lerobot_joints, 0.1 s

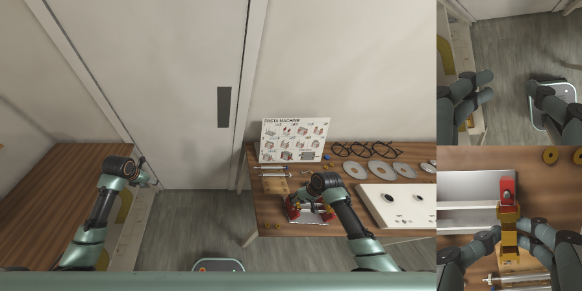R joints -7 32 102 34 -91 -82, 395 -380 120, 4 3 -100, 2 100 3, 10, tips 0 -15 144, 12 13 146, -12 12 146. L joints -1 24 113 24 -96 90, 458 330 197, 24 0 -97, -16 -99 -4, 36, tips 0 27 146, 12 -26 147, -12 -26 147. Torso joints 945. Base. Head 0 49. Camera 131 -1 844, 65 0 -76, 0 -100 0
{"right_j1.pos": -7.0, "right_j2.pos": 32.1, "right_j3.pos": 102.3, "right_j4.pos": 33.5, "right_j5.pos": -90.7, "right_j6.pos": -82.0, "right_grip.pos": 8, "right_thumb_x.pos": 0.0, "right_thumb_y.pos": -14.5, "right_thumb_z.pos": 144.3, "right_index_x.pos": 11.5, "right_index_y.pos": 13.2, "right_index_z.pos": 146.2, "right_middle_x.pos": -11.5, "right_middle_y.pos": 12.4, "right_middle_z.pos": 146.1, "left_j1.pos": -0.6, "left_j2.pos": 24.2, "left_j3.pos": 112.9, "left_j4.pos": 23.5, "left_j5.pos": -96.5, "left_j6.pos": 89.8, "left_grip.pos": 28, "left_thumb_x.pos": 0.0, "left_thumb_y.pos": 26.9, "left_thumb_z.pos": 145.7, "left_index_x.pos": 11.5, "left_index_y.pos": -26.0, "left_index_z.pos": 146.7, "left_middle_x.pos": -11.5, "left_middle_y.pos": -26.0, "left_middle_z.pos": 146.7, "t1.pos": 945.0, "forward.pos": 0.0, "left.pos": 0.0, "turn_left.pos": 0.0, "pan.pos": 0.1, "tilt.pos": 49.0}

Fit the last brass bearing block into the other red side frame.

{"right_j1.pos": -7.1, "right_j2.pos": 32.1, "right_j3.pos": 102.2, "right_j4.pos": 33.5, "right_j5.pos": -90.5, "right_j6.pos": -82.1, "right_grip.pos": 0, "right_thumb_x.pos": 0.0, "right_thumb_y.pos": 4.4, "right_thumb_z.pos": 135.4, "right_index_x.pos": 11.5, "right_index_y.pos": -1.3, "right_index_z.pos": 139.5, "right_middle_x.pos": -11.5, "right_middle_y.pos": -2.8, "right_middle_z.pos": 139.3, "left_j1.pos": -0.6, "left_j2.pos": 24.2, "left_j3.pos": 112.9, "left_j4.pos": 23.5, "left_j5.pos": -96.5, "left_j6.pos": 89.8, "left_grip.pos": 29, "left_thumb_x.pos": 0.0, "left_thumb_y.pos": 26.8, "left_thumb_z.pos": 146.0, "left_index_x.pos": 11.5, "left_index_y.pos": -26.5, "left_index_z.pos": 146.8, "left_middle_x.pos": -11.5, "left_middle_y.pos": -26.5, "left_middle_z.pos": 146.8, "t1.pos": 945.1, "forward.pos": 0.0, "left.pos": -0.1, "turn_left.pos": 0.0, "pan.pos": 0.1, "tilt.pos": 49.0}
